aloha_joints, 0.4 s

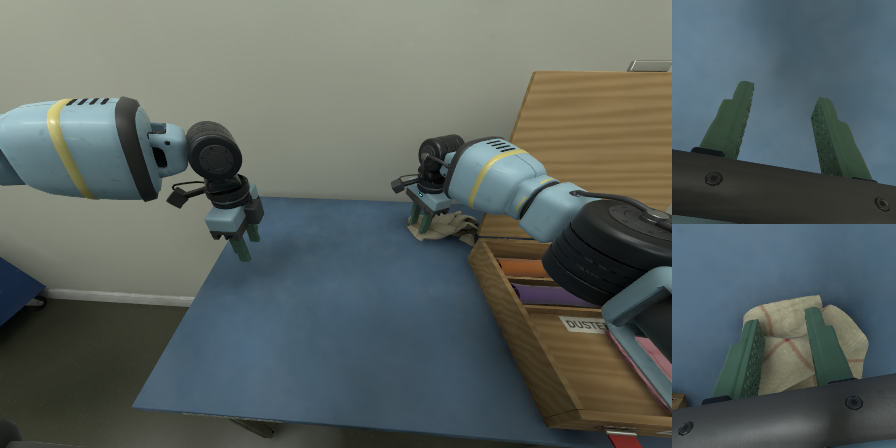R joints 116 12 -90 39 -91 88 -88, 687 -181 33, 0 -1 -100, 91 41 0, 32. L joints 142 41 -115 103 105 -78 -33, 511 216 100, 0 0 -100, 100 1 0, 45. Torso joints 381. Base. Head 5 42. Camera 207 7 450, 74 6 -67, 9 -100 0
[2.481, 0.721, -2.005, 1.798, 1.839, -1.359, -0.584, 0.41, 2.027, 0.209, -1.574, 0.678, -1.597, 1.530, -1.527, 0.29, 0.381, 0.000, 0.000, 0.000, 0.086, 0.732]

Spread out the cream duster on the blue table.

[2.481, 0.721, -2.005, 1.798, 1.839, -1.359, -0.584, 0.41, 1.998, 0.201, -1.580, 0.658, -1.605, 1.500, -1.537, 0.29, 0.381, 0.000, 0.000, 0.000, 0.084, 0.732]
